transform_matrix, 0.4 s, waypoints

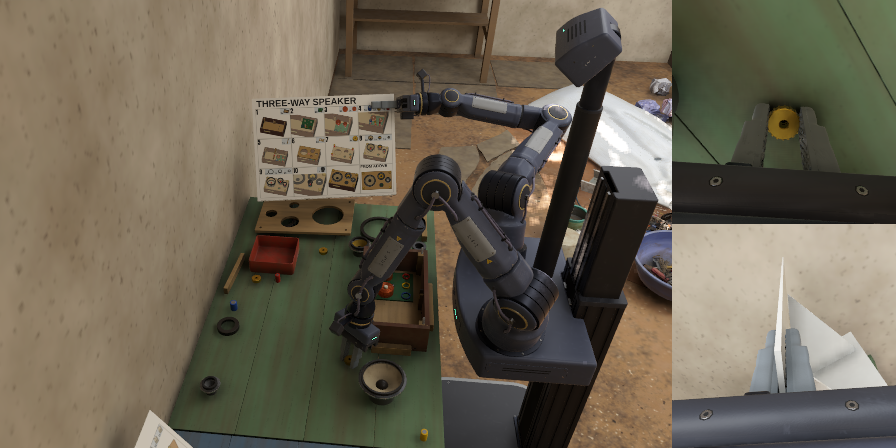R 425 -469 367, 98 17 0, 15 -85 -50, 3. L 442 204 16, 13 16 -98, 77 -64 0, 24. Base. Camera 386 1191 1209, 7 -79 -61, -100 -10 1
right matrix: 0.086 0.151 0.985 0.425 -0.490 -0.854 0.174 -0.469 0.868 -0.497 0.000 0.367; gripper: 0.003
left matrix: 0.624 0.770 0.133 0.442 0.753 -0.638 0.160 0.204 0.208 0.001 -0.978 0.016; gripper: 0.024
base: 0.000 0.000 0.000

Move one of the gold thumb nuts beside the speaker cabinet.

right matrix: 0.087 0.154 0.984 0.425 -0.499 -0.849 0.176 -0.469 0.862 -0.506 0.003 0.369; gripper: 0.000
left matrix: 0.629 0.766 0.133 0.441 0.749 -0.643 0.160 0.204 0.208 -0.002 -0.978 0.015; gripper: 0.048
